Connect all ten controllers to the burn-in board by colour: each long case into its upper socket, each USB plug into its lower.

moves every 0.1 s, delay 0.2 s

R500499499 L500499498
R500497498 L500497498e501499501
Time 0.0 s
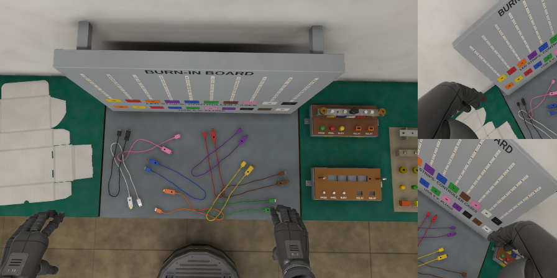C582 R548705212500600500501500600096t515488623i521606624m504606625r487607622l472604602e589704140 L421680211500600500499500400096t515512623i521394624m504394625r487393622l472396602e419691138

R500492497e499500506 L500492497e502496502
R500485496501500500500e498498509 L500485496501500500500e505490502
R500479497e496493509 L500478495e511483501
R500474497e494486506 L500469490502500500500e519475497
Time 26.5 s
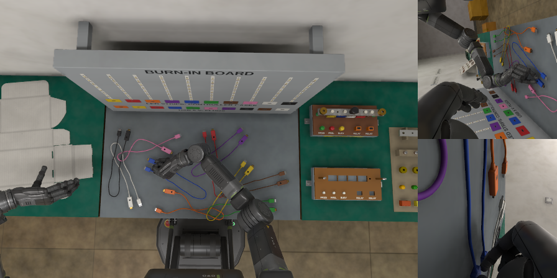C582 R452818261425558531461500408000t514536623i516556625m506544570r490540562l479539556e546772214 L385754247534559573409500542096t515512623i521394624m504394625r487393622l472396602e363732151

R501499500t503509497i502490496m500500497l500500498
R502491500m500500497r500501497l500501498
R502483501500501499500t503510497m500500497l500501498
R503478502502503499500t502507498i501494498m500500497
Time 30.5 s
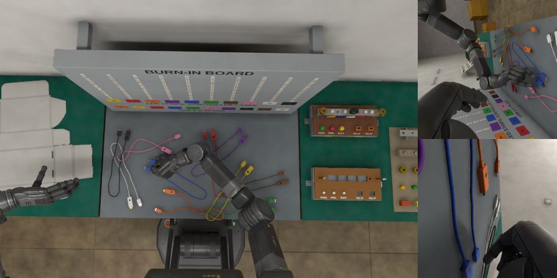C582 R452814261425559531462500407016t515525625i515568625m506544575r490540566l478539559e547771215 L386754247534559573409500542096t515512623i521394624m504394625r487393622l472396602e363732151

R501503500t501507499i501494499m500499498r500500499
R501505500t500502500i500499500m500499500r499500500
R501506500500499501500t500506499i500495499m500500499r500500499
R500505500t499499500i499501500m500500501r500500501
R500505501e498496504
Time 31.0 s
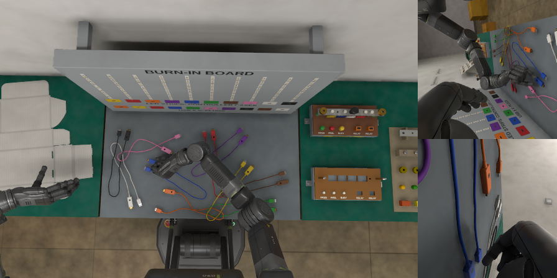C582 R452816261425559531462500407009t516529624i516565625m506543573r490540566l478539559e546771215 L385754247534559573409500542096t515512623i521394624m504394625r487393622l472396602e363732151

R500505501e499496505
R502506501e500496504
R501505500e499498503
R501505500e498498502
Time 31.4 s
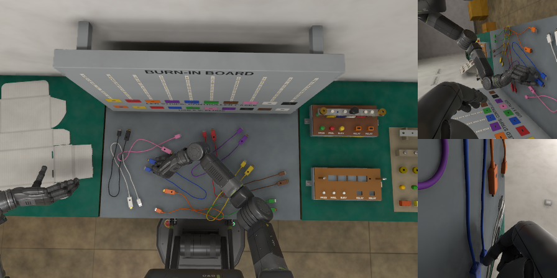C582 R452818262425559530463500407010t515529624i515565625m506543574r490540566l478539559e545770216 L385754247534559573409500542096t515512623i521394624m504394625r487393622l472396602e363732151

R501506499e498498502
R501505499
R501499500t501501500
Rt502505499i501496499m500500499r500500499
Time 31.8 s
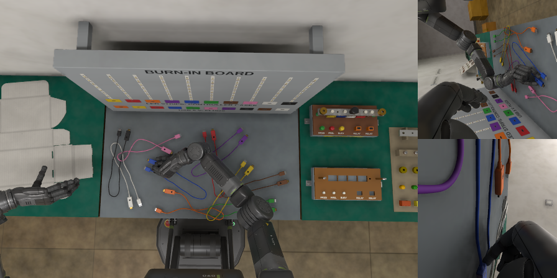C582 R452820262424558530463500407011t514528624i515565625m506543574r490540566l478539559e545769217 L386753247534559573409500542096t515512623i521394624m504394625r487393622l472396602e363732152

Rt502510498i502492498m500500497r500500497l501500498
Rt501511498i501491498
Rt501508498m500500497r500500497l501500497
Rt501507498i501492498m500500497r500500497
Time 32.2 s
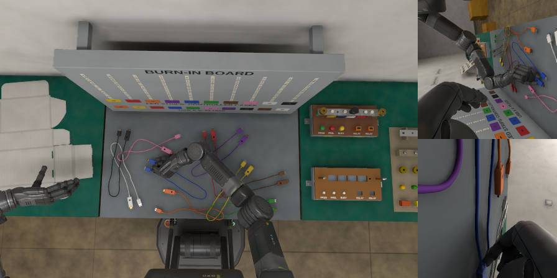C582 R452820262425558530463500407005t515533623i516562624m506543572r490540565l479539558e546769217 L385754247534559573409500542096t515512623i521394624m504394625r487393622l472396602e363732151

Rt501504499i501494499m500500497r500500497l500500498
R501500499500500499500t501508498i501491498m500500497r500500497l500500498
R502501499i501490497m500500497r500500497l500501498
Rt501511497i502489497m500500497l500501498
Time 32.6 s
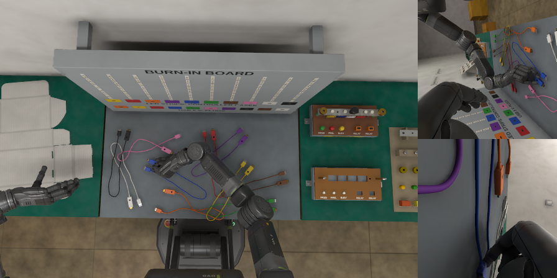C582 R452820262425558530463500407004t515533623i516562625m506543569r490540562l479540556e546769217 L385754247534559573409500542096t515512623i521394624m504394625r487393622l472396602e363732151

Rm500500497r500501497l500501498
hold
Rm500501498l500501498
Rm500501498r500501499
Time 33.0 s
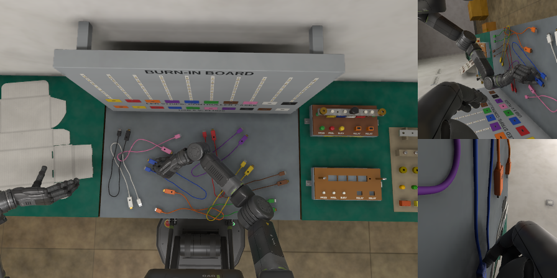C582 R452820262425559530463500407004t515533624i515561625m507544566r490540558l479541553e546769217 L385754247534559573409500542096t515512623i521394624m504394625r487393622l472396602e363732151

hold
hold
R502495500t502519493i503481492m500500501r499501500l500500501
R502488500t504529487i506471486
R501480500t504530487i506471486
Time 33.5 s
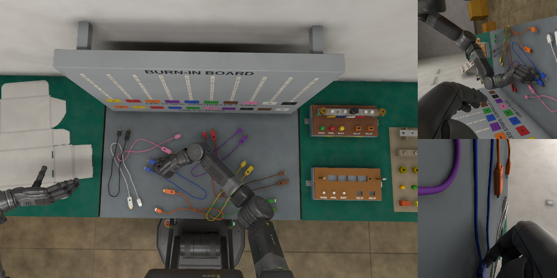C582 R452820262425559530463500407004t515533624i515561625m507545563r490541557l478542551e546769217 L385754247534559573409500542096t515512623i521394624m504394625r487393622l472396602e363732151

R502476501500501500500t503523491i504478491m500501499r500501499l500500499
R505471503500505501500t502515495i503485495m500501498
R509468507500509501500t501513496i502487496e523499501
R514468510500514500500e528500500
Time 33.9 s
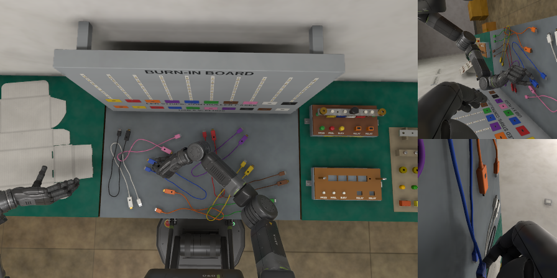C582 R453813262426559531462500407004t515534624i516561625m507545563r490542556l478542551e549769218 L386754247534559573409500542096t515512623i521394624m504394625r487393622l472396602e363732151

R518469514500517500500t502515495i502485494e529499498
R521472516500519501500m500500501e528501495
R522476517500520501500t502513496i502487496e526500495
R522480517500520501500i502487496
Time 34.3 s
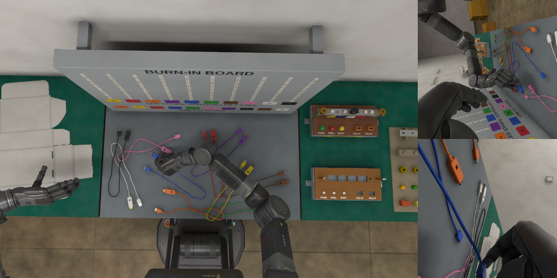C582 R459800267433559545445500417004t515533624i516561625m507545562r490543556l478542551e559769218 L386754247534559573409500542096t515512623i521394624m504394625r487393622l472396602e363732151

R521481517500520500500
R521482516499520500500
R521482516500521501500
R521482517500521501500
